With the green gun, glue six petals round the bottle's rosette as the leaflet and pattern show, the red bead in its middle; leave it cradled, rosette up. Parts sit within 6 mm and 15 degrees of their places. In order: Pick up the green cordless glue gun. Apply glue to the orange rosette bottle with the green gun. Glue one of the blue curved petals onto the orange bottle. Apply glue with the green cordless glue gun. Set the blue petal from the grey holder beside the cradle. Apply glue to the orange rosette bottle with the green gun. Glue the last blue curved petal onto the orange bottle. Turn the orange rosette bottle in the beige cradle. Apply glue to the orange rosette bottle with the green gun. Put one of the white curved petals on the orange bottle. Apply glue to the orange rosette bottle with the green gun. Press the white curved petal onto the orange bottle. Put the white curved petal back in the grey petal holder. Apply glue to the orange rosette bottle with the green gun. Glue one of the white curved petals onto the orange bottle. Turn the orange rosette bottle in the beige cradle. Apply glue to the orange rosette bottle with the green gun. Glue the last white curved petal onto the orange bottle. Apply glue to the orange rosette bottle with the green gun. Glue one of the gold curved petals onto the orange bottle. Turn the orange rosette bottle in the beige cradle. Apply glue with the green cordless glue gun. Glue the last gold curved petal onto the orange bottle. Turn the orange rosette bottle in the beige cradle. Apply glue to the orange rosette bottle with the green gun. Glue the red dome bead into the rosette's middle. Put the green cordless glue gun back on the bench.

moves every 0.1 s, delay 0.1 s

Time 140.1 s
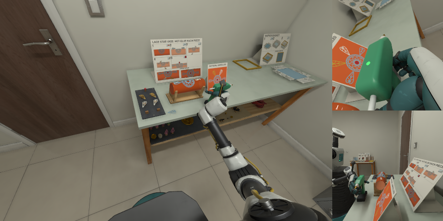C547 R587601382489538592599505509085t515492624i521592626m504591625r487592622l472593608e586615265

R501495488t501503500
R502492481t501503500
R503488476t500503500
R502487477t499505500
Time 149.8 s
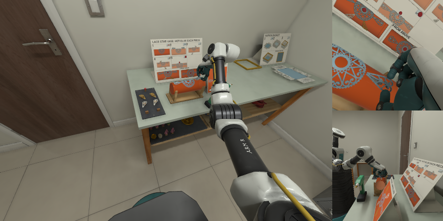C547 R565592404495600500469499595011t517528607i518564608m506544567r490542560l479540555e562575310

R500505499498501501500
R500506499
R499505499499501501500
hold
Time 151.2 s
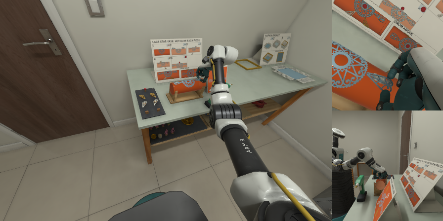C547 R565595404493600497470500595011t517528607i518564608m506544567r490542560l479541555e562575310

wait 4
Rt499502499
Ri501495499r500500499l500500499
hold
Rm500500499
Ri501495498
hold
hold
R499499498
hold
hold
Rt499501499i500498499
Rt500500499i500499500
Rt500498500i500502500
Rt500495501i500504500
Rt499495500i499505500
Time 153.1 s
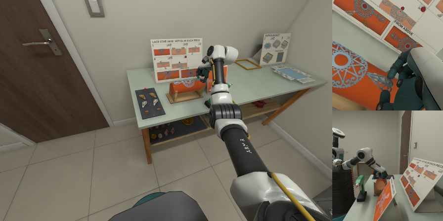C547 R565595404493600497470501596013t517527606i518565608m506544566r490541559l478541554e562575310

Rt499498500i499505500m500500501r500500501l500500501
Rm500500503r500500502l500500502
Rt500501500i500501500m500499505r500500503l501498503
Rm500499505r500500503l501498503
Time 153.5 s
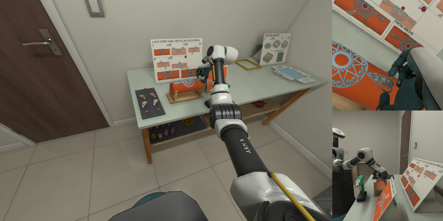C547 R565596404493600497470501595019t516524607i517571608m506544568r490541561l478540555e562575310

Rm500500504l501499503
R500497498m500500503r500500502
R500494498r500500502
R500489499l500500501
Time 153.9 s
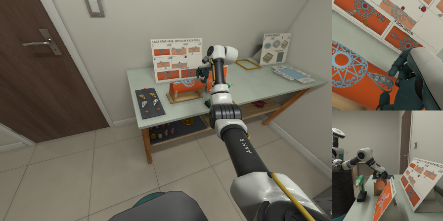C547 R565595404493600497470501595018t517524607i517570608m506543574r490541564l479539559e562575310

R499482499r500499501
R499478498r500499501
R499480498
R499485498
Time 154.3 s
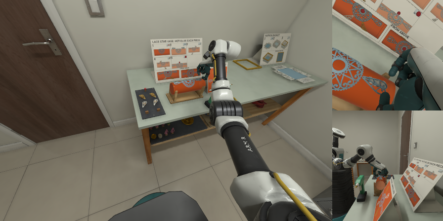C547 R565589404493600497470500596018t517524607i517570608m506543574r490540566l479539559e561572311

hold
hold
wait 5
R499498497
hold
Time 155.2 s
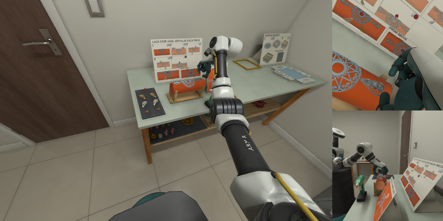C547 R565587404493600497470501595018t517524607i517570608m506543574r490540566l479539559e561570312

hold
hold
Rt500499501i500501502m500500501
Rt501494508i499508510m500501512r500499505l500500501
Rt501482516i501521516m499512532r499501525l501498514
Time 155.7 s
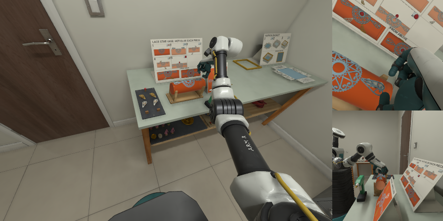C547 R565587404493600497470501595019t517523607i517571610m506543575r490540566l479539559e561570311

Rt500471515i503528513m498542546r497526550l499510538
Rt500471508i504522506m498554538r497556549l494542547
Rt499482501i504511501m499545517r499557529l492562529
Rt498492499i502506499m500527503r500538506l494551506
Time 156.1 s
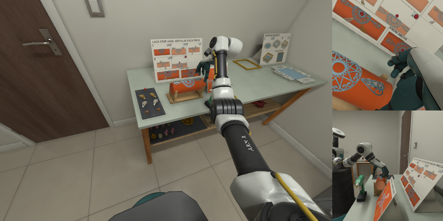C547 R565587404493600497470501595088t517492624i519602625m504588625r487577622l475562607e561570311

Ri501503499m500512499r500519498l499524494
Rr500510498l500511495
Rr500506499
R497498498501501499500t500502500i500496501m500499500r500498500l499503499
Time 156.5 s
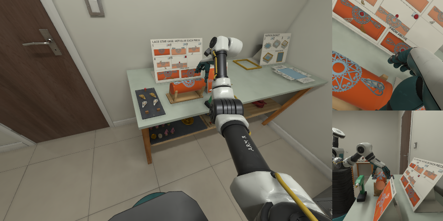C547 R565587404493600497470501595096t515488623i521606624m504606625r488605621l472600605e561570311

R493496496504502497500t500506502i500494502m500498501
R487496493509504495500t500503501i500497501m500496500
R482497488514505493500
R478498486516506493500
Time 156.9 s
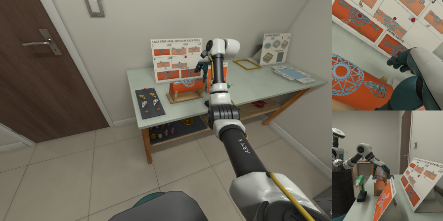C547 R561586402500600509475492596095t515492624i521601626m504602625r487603622l472601604e560581308

R477499484519506493500
R475503479524505495500
R473507474528505496500
R471509471531504497500
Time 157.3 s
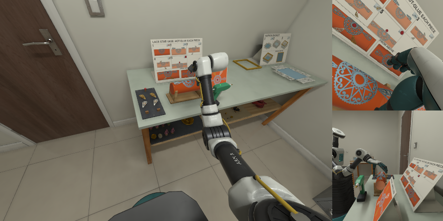C547 R554587397509594534480468593095t515492624i521602626m504602625r487603622l472601604e559596300

R471512469534502499500
R473516470534500500500
R480519479528498500500
R487518491519498500500
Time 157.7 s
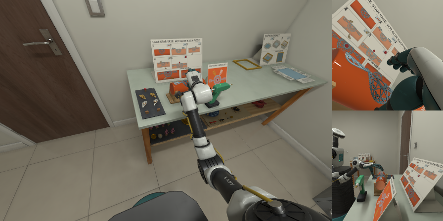C547 R543591388512570571482431570095t515492624i521602626m504602625r487603622l472601604e557619277

R493515502509498500500
R497509506
R499504505501499500500
hold
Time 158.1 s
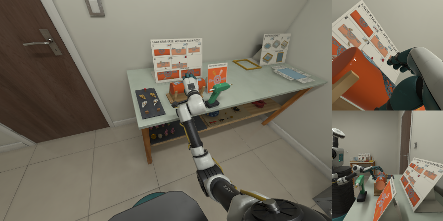C547 R540597389510561579480424561095t515492624i521602626m504602625r487603622l472601604e556625268

R500498499
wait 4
R500498500
hold
hold
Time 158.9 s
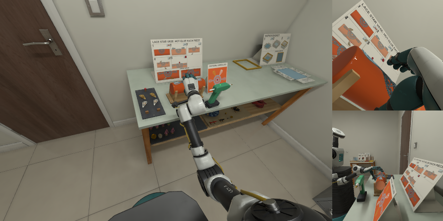C547 R541597389510560579480423561095t515492624i521602626m504602625r487603622l472601604e556625268

hold
R500500501
R500503504
R501506509
R501508512t500504500i500497500m500497500r500496500l501498501
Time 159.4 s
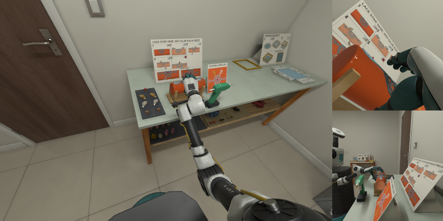C547 R541598390510560579480423561095t515492624i521602626m504602625r487603622l472601604e556624269

R501507511t500505501i500498500m500498500
R500505507t500504500i500497500m500495500r500496500
R500501503t500504500i500496500m500495500r500495500l500498501
Rm500495500r500495500l500498501
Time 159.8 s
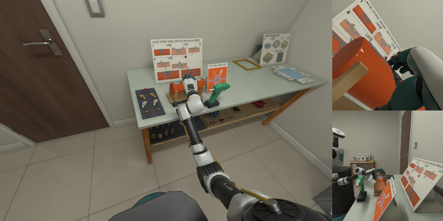C547 R541601395510560579480423561088t515496625i521599626m504599625r488599622l472599605e556623271

Rt500503499i500496499m500495500r500495500l500498501
Rt500504500i500497500m500495501r500495500l500498501
Rt500505500i500496500m500495500r500495500l500497501
Rt500499500i500494500m500495500r500495500l500497502
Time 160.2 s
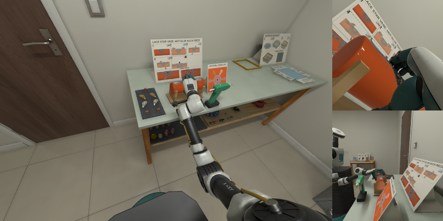C547 R541601395510560579480423561078t515500624i521593625m504592625r488592622l472597606e556623271

Ri500496500m500499500r500495500
Rt500502500i500501500l500493502
Rt500511501i500499500m500499500
Rt500517501i500494501m500497500r500498500l500496501
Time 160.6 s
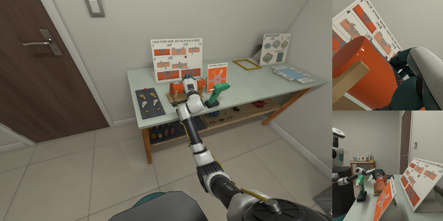C547 R541601395510560579480423561076t515499624i521590625m504590626r488587622l473591609e556623271

Rt500520500i500491500m500495499
Rr500497500
R499497500496501499500m500494499
R499497501492501497500
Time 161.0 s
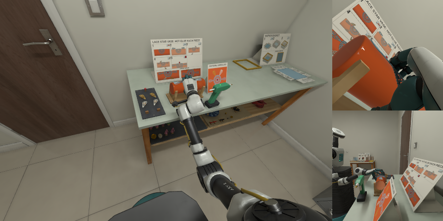C547 R541601395510560579480423561073t515502624i521589625m504590625r488587622l474584611e556623271

R498496502485500495500
R498496502479500493500t501518500m500495500
R497496504474500491500
R497496504472500491500
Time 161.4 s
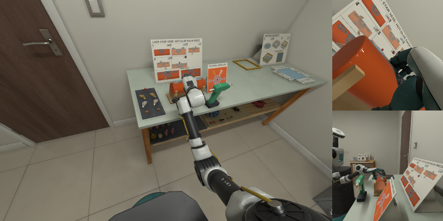C547 R541601396514573567476437574073t515502624i521589625m504590625r487587622l474583611e552620278

R497497504471500491500
R497498504472500491500
R497498505473500491500
R497499504475500491500
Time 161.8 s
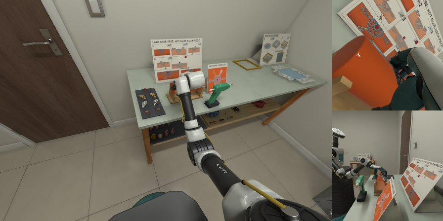C547 R541601397526592531470478593073t515502624i521589625m504589625r487587622l474584611e542604296

R498499503480500493500
R499499501486500495500
hold
R500499499
